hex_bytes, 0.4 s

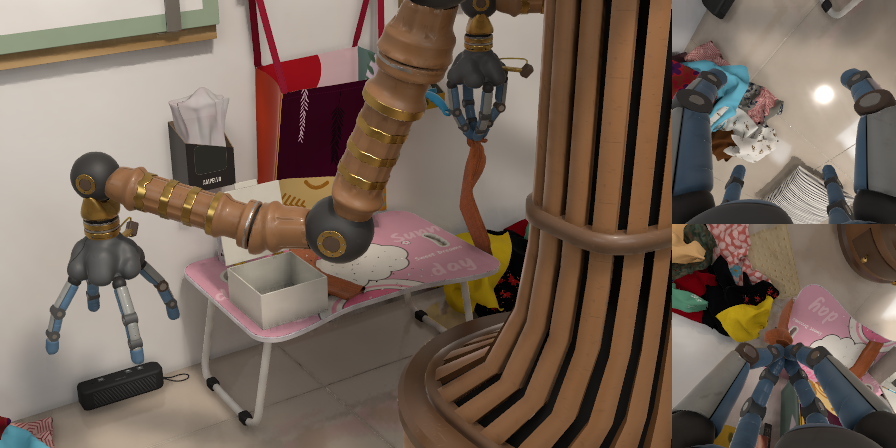R 289 672 2078, 1 100 0, -97 1 -26, 3, tips 0 -13 180, 11 1 180, 0 10 180, -9 -1 179. L -406 848 1547, 0 100 0, 85 0 52, 195, tips 0 110 179, 110 0 179, 0 -110 179, -110 0 179. Base. Camera 1197, -1 39 92, 100 2 0

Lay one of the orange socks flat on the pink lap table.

929BFA87E8A47999CBFFF800800800800800800800800800800800800800800800800800800000800800800800800800800800800800800800800800800
